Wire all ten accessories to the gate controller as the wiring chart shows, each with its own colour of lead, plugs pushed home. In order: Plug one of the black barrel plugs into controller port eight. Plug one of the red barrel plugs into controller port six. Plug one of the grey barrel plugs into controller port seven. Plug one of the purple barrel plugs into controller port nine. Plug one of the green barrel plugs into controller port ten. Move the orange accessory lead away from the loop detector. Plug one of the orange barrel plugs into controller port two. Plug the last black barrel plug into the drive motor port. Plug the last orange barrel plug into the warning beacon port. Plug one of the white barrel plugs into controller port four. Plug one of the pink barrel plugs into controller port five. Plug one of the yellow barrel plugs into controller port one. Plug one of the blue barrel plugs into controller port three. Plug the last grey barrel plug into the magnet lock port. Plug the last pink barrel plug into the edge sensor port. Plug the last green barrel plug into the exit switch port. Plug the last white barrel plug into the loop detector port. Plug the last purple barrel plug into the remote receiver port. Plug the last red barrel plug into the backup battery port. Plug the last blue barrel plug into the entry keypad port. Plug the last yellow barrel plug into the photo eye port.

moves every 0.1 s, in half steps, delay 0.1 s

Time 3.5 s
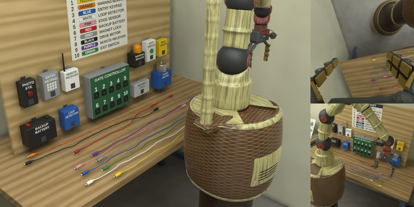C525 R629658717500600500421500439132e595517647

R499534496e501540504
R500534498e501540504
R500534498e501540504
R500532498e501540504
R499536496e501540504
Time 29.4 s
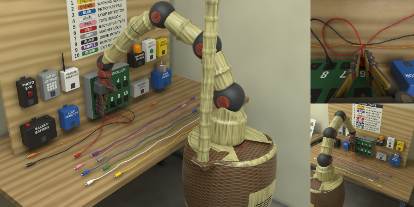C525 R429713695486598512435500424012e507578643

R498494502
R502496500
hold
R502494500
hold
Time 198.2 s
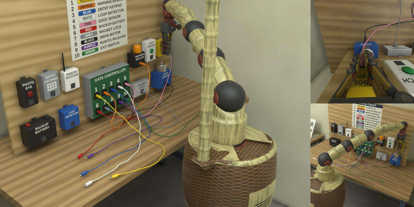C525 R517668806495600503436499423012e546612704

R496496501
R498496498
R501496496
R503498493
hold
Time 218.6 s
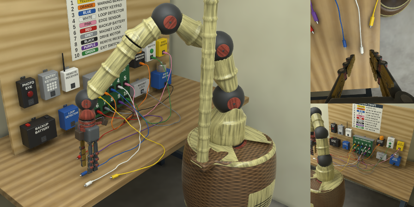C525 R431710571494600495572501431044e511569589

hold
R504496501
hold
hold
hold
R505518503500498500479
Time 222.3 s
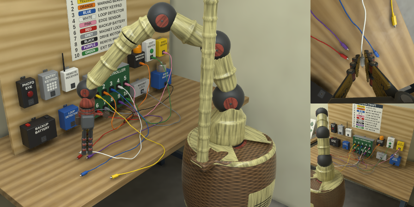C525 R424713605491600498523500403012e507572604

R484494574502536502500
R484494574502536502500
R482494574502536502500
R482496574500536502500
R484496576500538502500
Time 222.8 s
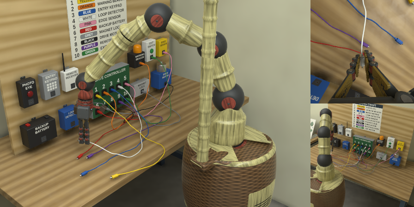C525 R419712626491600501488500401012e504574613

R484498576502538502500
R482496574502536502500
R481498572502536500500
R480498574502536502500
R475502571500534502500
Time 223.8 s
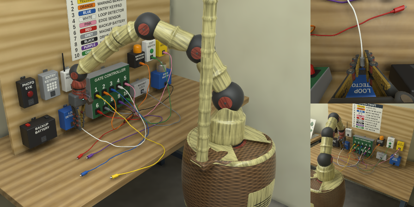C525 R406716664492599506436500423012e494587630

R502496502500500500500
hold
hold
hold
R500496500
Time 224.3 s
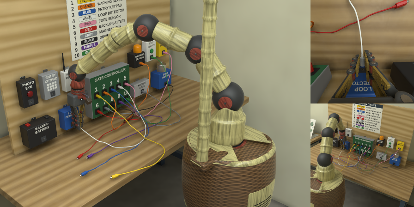C525 R405716665492599506436500423012e493588631

R498496502
R497496505
R495496507500502502500
R493494507
R495494505
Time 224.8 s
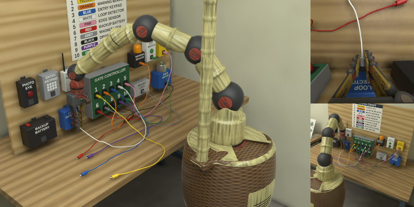C525 R403716666492599506435500424012e492589631

R495494505
R493494507
R491492510
R489490510
R490488512
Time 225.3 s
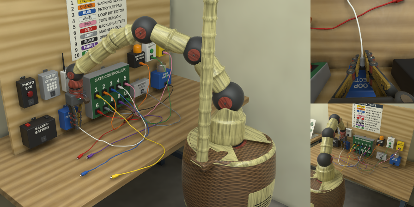C525 R402716667493600506435500424012e491591632

R488490512
R488490512503500504500
hold
R497492505
R498492502
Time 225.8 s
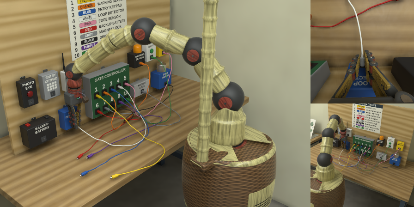C525 R401716668493600505435500424012e490592633

R502494500
R506494497
R508494497
hold
hold
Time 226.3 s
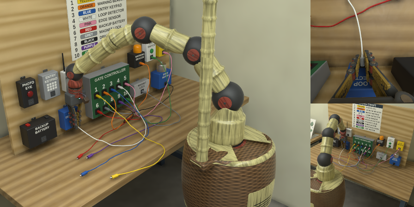C525 R401716668492599506435499424012e491591632

R504494499
hold
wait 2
R504494497500500500511
hold
hold
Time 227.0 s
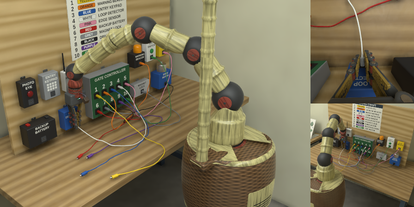C525 R401716668492599506435500424012e491591632

hold
hold
R504496499
hold
hold
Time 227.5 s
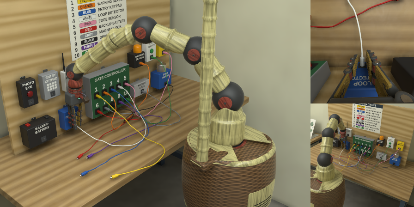C525 R401716668492599506435500424023e491590632

R507492495500496500500
R518482485500488500500
R525474478500480502500
R526470475500472502500
R526472475500466500500
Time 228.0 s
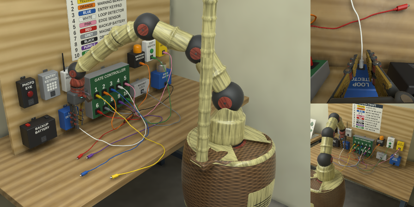C525 R405713664490599506444499417023e494587630

R524478474500462500500
R524482472500462500500
R523482470500464500500
R523484466500464500500
R522488464500462498500
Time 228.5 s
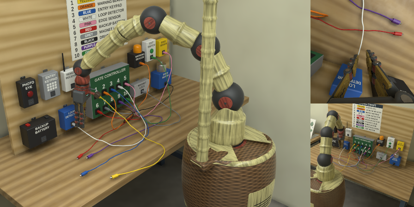C525 R410708657489599503476500403023e500579627

R520490464500462498500
R518492465498464500500
R518490465498464500500
R521490466500464500500
R520490464500464500521
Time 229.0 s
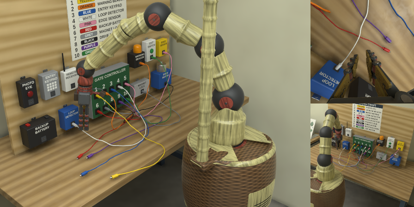C525 R415707647489599499512500401023e504575623

R520492462500462500500
R518492465500462500500
R520492464500464500500
R520492464500464500500
R520490464498462500500
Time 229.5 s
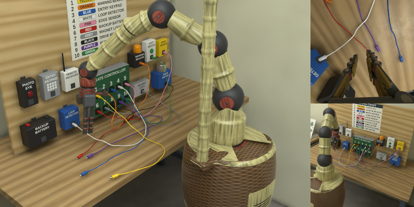C525 R420705637489599496545501411028e507572619

R520492464498462498500
R518492465500464500500
R518496465500466500500
R519502466500468500500
R516510473500474500500
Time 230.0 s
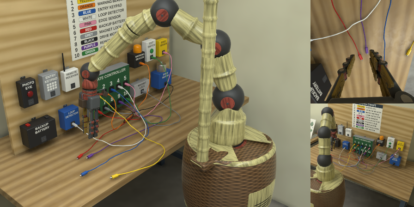C525 R424705627492599493573501431044e510569615

R511520482500484500500
R508522489500492500500
R505512495
hold
hold
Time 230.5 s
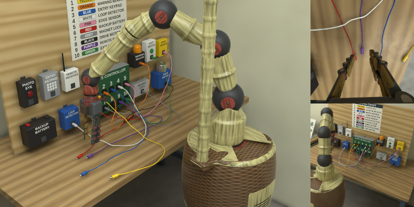C525 R426709623493599492580501440044e509571614

hold
hold
R502520500500500500479
R504542499
R504560499
R502560502
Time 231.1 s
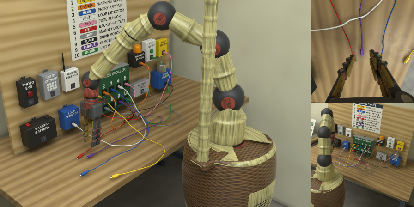C525 R426714623493599492580501440044e506573614

R504554501500502502500
R504542499
R504530499
R502516500
R502506500
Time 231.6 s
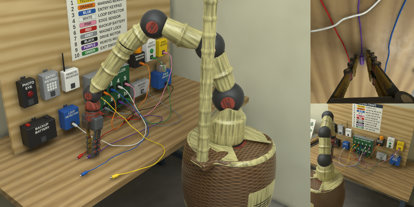C525 R426729623493599492579501439023e500581615

hold
hold
R502498500
R502498502500500500477
hold
hold
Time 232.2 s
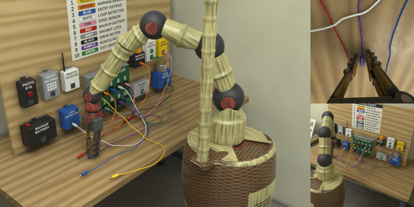C525 R426729624493599492579501439023e499581616

hold
hold
hold
hold
hold
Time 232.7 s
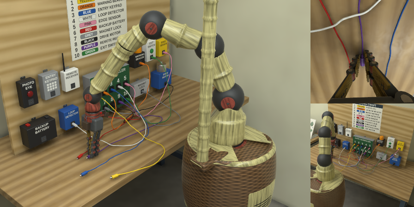C525 R426730624493599492579501439013e499582616

R502492500
R502468502500508502500
R501442506500516502500
R500430512500524500500
R497434517500532498500
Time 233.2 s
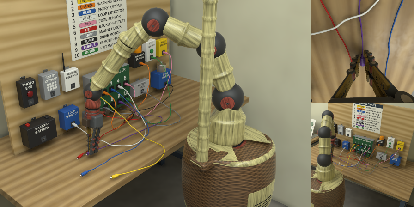C525 R426724624491599493576502435012e503578615

R494442523500538498500
R493446530500538500500
R491446534500538500500
R492446538500538500500
R490448538500538500500
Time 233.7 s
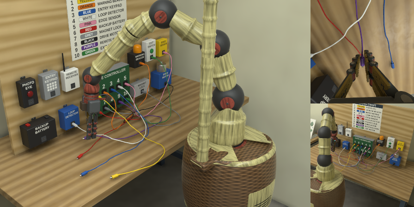C525 R424708631490599496549501413012e509571616

R492450538500538500500
R490450538500536500500
R490450538500536500500
R490450540500538500500
R490448540500538500500
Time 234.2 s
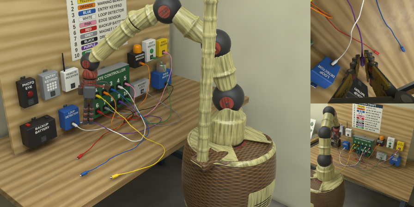C525 R421695642489599499516501401012e513567619

R492450538500538500500
R492452538502538500500
R490450540502536500500
R490450540500536500500
R490450538500538500500
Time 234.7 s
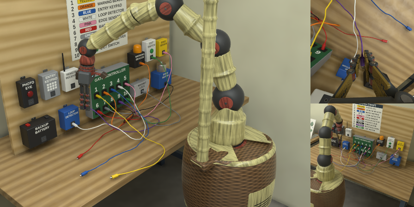C525 R418682653489599503480501402012e514565621

R492450538500538500500
R488450540500538502500
R487454543500536502500
R481464546500532500500
R473476547500528500500
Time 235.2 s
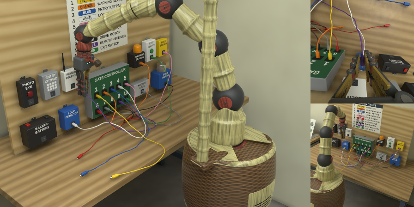C525 R415670664490599506447500415012e514564624

R470492541500518500500
R476502528
R488502514
hold
hold
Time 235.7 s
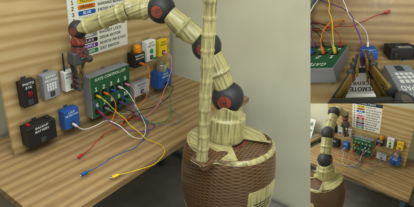C525 R408668674491599507436500423012e507569629

hold
R502498500500502500500
hold
R500496502
R499496504
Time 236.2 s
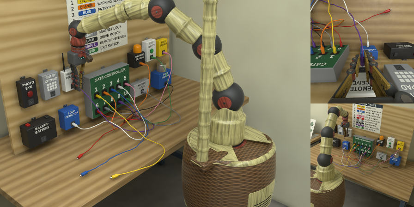C525 R408668674491599507435500424012e507569629

R499496506
R497496507
R495496505
R495496505
R497494505
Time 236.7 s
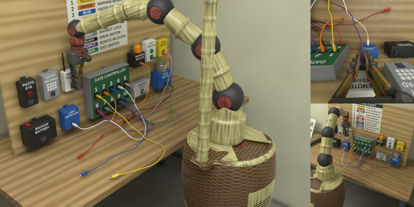C525 R406668675491599507435500424012e506571630

R493494507
R491494510
R491494510
R489492510
R488494512
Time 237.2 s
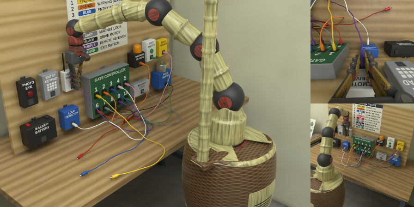C525 R405668676492600506435500424012e504573632

R488494512
hold
R497494505
R498496502
R502496500
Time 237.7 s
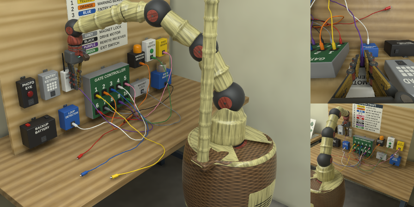C525 R404668677492600506435500424012e503574632

R506496497
R508496497
hold
hold
R506496497500500500511
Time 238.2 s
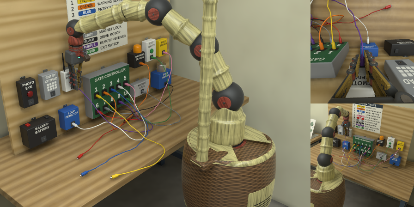C525 R404668677491599507435499424012e505572631

hold
hold
hold
hold
hold
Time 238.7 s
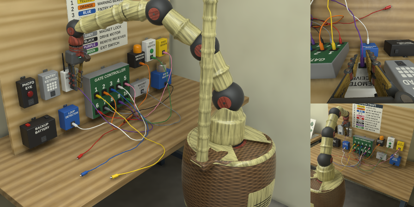C525 R405668677491599507435500424023e505572631

R509490494500496500500
R521478482500488500500
R529472469500480500500
R532478462500472500500
R528490461500466500500
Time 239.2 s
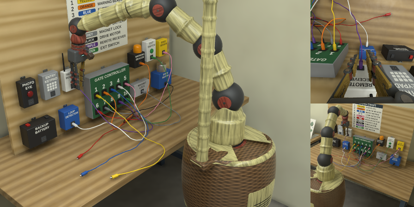C525 R409665672490599506444500417023e509568629

R520504460500464498500
R514514459498464498500
R510522462498464498500
R508524464500464500500
R506526465500464500500
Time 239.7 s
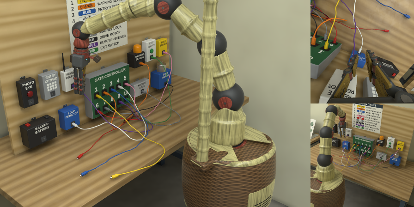C525 R412668661490599503475500403023e513565624

R506526465500464500500
R506528465500464500500
R504528465500464500500
R505526467500464500500
R506528465500464498500
